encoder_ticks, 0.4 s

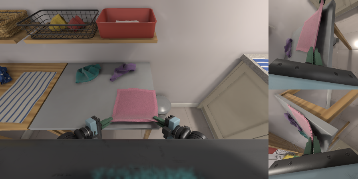R joints -1 38 -28 128 -156 30 111, 351 -116 38, 65 61 -44, -56 0 -83, 4. L joints -3 40 -27 129 -154 28 111, 346 129 39, 65 -62 -44, -57 -1 -82, 3. Torso joints 485. Base. Head 0 52. Camera 131 0 581, 62 0 -79, 0 -100 0
2037,2475,1726,3509,273,2387,3310,4,2019,2508,1741,3519,299,2367,3315,3,485,0,0,2048,2048,2639

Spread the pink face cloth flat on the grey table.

1979,2453,1754,3501,295,2346,3230,3,1962,2479,1764,3514,306,2332,3244,5,485,0,0,2048,2048,2638
